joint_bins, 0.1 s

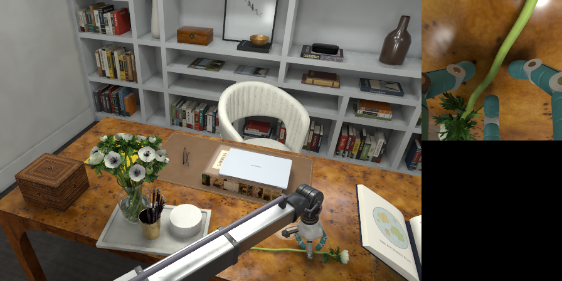R joints 36 219 207 -9 -83 -37, 747 -565 26, 0 -20 -98, 100 2 0, 41, tips 0 -28 146, 25 14 147, -25 14 147. Torso joints 547. Camera -78 -438 978, 80 25 -55, 31 -95 2

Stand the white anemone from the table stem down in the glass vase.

128 128 128 128 128 128 58 128 129 128 127 128 128 129 128 128 128
